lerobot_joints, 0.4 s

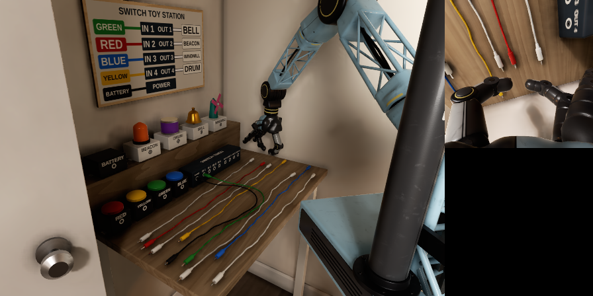R joints -3 45 5 90 -4 42 -14, 811 89 54, 5 2 -100, 91 40 6, 23, tips 0 -24 158, 30 124 157, 0 22 160, -30 122 160. Torso joints 438. Base. Camera -346 504 528, 92 -17 -35, -18 -98 0
{"j1.pos": -3.0, "j2.pos": 44.7, "j3.pos": 5.2, "j4.pos": 89.8, "j5.pos": -4.1, "j6.pos": 42.4, "j7.pos": -14.5, "grip.pos": 15, "thumb_x.pos": 0.0, "thumb_y.pos": -23.9, "thumb_z.pos": 157.6, "index_x.pos": 30.3, "index_y.pos": 124.4, "index_z.pos": 157.3, "middle_x.pos": 0.0, "middle_y.pos": 22.0, "middle_z.pos": 160.1, "ring_x.pos": -30.3, "ring_y.pos": 121.5, "ring_z.pos": 159.8, "t1.pos": 437.7, "forward.pos": 0.0, "left.pos": 0.0, "turn_left.pos": 0.0}

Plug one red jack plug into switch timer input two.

{"j1.pos": -3.1, "j2.pos": 47.3, "j3.pos": 4.5, "j4.pos": 88.4, "j5.pos": -3.8, "j6.pos": 41.3, "j7.pos": -13.3, "grip.pos": 15, "thumb_x.pos": 0.0, "thumb_y.pos": -24.1, "thumb_z.pos": 157.6, "index_x.pos": 30.3, "index_y.pos": 124.3, "index_z.pos": 157.5, "middle_x.pos": 0.0, "middle_y.pos": 22.1, "middle_z.pos": 160.0, "ring_x.pos": -30.3, "ring_y.pos": 125.8, "ring_z.pos": 155.7, "t1.pos": 437.7, "forward.pos": 0.0, "left.pos": 0.0, "turn_left.pos": 0.0}
